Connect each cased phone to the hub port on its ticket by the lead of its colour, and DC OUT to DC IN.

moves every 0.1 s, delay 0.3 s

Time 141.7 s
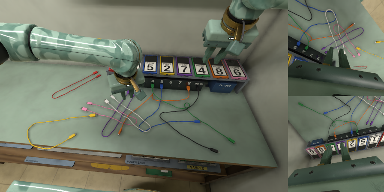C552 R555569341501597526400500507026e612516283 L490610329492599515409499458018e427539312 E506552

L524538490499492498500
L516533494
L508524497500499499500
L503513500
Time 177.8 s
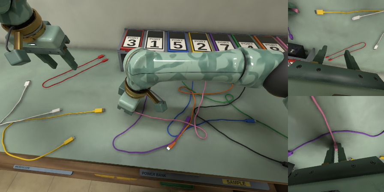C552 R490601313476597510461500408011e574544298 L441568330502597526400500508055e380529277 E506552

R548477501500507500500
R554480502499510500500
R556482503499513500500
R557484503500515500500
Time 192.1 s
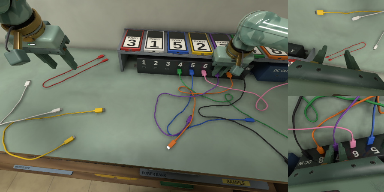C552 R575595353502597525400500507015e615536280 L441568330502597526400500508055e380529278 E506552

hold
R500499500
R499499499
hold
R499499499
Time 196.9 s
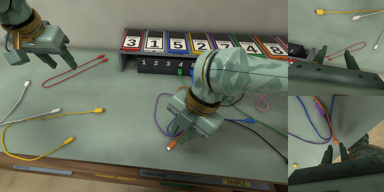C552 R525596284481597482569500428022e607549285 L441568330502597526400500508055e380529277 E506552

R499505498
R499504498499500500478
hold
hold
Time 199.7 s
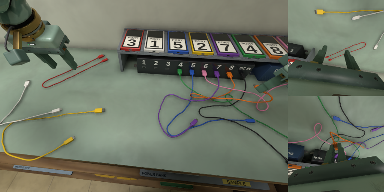C552 R593575320488596525409499460011e638534245 L441568330502597526400500508055e380529277 E506552

R544497532501517499500e493494518
R535500530501509499500e492496520
R524502527501503499500
R514503519
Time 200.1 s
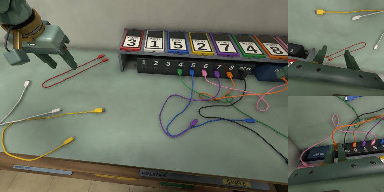C552 R617574335500596527400499505011e635533251 L441568330502597526400500508055e380529277 E506552

R506501511
R501500504
hold
hold
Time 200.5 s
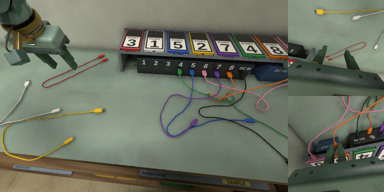C552 R624575343502596528400499508011e632533257 L441568330502597526400500508055e380529277 E506552

R499500500
hold
R499500500
hold
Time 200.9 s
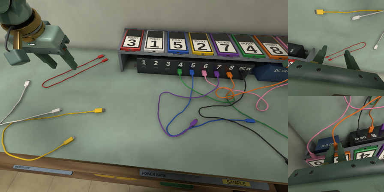C552 R624575344502596528400500508011e632533257 L441568330502597526400500508055e380529277 E506552

hold
hold
hold
R500499502
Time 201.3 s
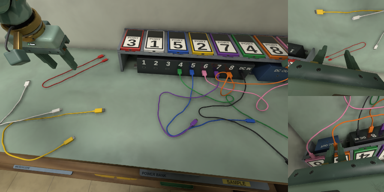C552 R624575344502596528400500507011e632533257 L441568330502597526400500508055e380529277 E506552

R500499505501501500500
R500500508502501499500
R501500509502500499500
R501500509502500500500
R501500509502500500500
R501500509
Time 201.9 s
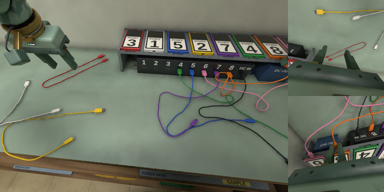C552 R624575347503595530400500508011e631533260 L441568330502597526400500508055e380529277 E506552

R501500509502500500500
R501500510504500499500
R501500510506500499500
R502500510504500500500
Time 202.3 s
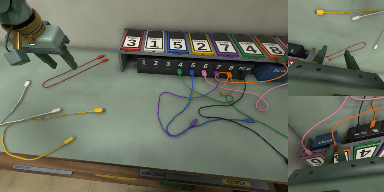C552 R624575351502595531400500508011e630534263 L441568330502597526400500508055e380529278 E506552

R502500509501500500500
R501500506499501499500
R501500503499501500500
R500500503
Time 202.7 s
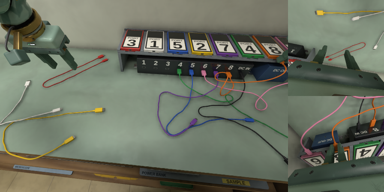C552 R624575351502595531400500508011e629534264 L441568331502597526400500508055e380529278 E506552

hold
hold
R500500500
R499500497
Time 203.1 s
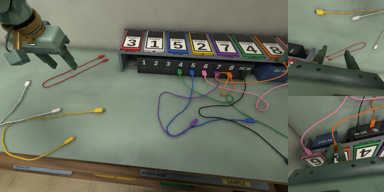C552 R624575350502596528400500508011e629533264 L441568330502597526400500508055e380529278 E506552

R499500496
hold
hold
hold
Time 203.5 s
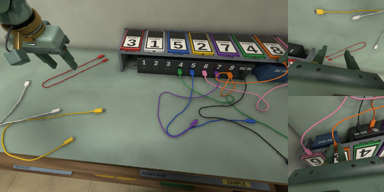C552 R624575349503595530400500508011e630533261 L441568330502597526400500508055e380529277 E506552

R500500498499500500510
hold
hold
hold
R498497498
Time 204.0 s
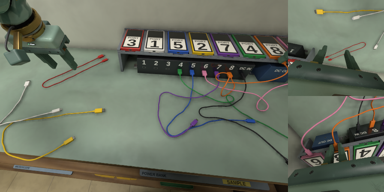C552 R624575349502596529400500508021e630533261 L441568330502597526400500508055e380529277 E506552

R496493495
R489488490500501500500
R479483483499503500500
R468484477498506500500
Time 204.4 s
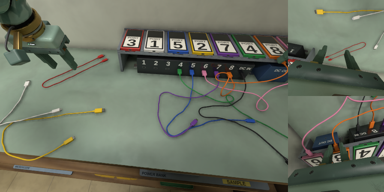C552 R623574348502596529400500508021e630533261 L441568330502597526400500508055e380529277 E506552

R460489473498509500500
R455495472497511501500
R453499472496513502500
R452503472495515502500
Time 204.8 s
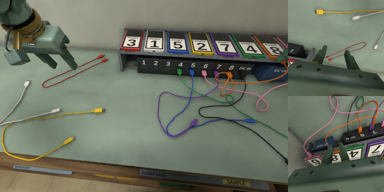C552 R611568339505596527401500517021e632530257 L441568330502597526400500508055e380529277 E506552

R452506472495516502500e492484510
R452507473495515502500e491485512
R451509473496515503500e488488516
R451511474496515503500
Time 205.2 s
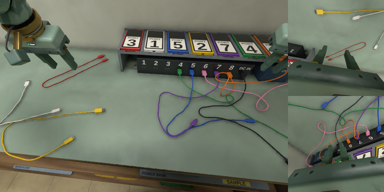C552 R588569325509598519409500541021e630525259 L441568330502597526400500508055e380529277 E506552

R452513474496515503500
R452515475496514503500
R452517476497512503500
R454520477498510503500
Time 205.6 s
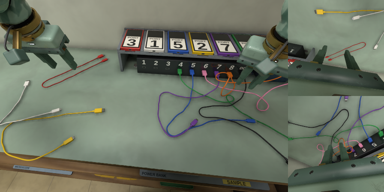C552 R569573314509599513419500558021e624519266 L441568330502597526400500508055e380529277 E506552

R457523478498508502500
R464524482498505501500
R473523487499502501500
R483518492
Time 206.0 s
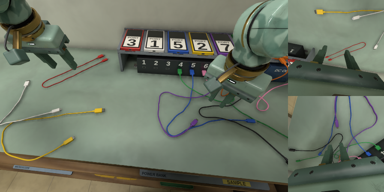C552 R548584303509599508430501571021e613516277 L441568330502597526400500508055e380529277 E506552

R492512496
R497506498
hold
R500500500
